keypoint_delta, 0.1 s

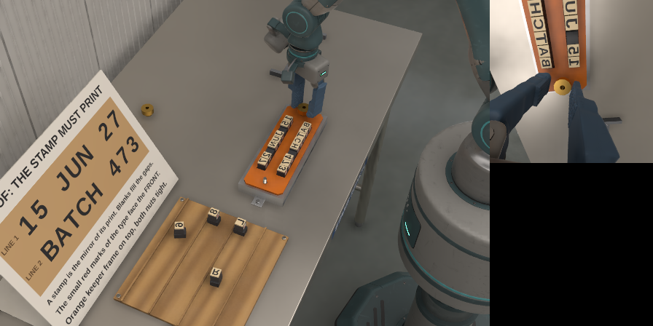R 127 1067 1112, 1 100 0, -69 1 72, 36. Base. Camera 1129, 0 76 66, 100 0 0

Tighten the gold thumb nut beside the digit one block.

R497500494512501522483500477 B500500500
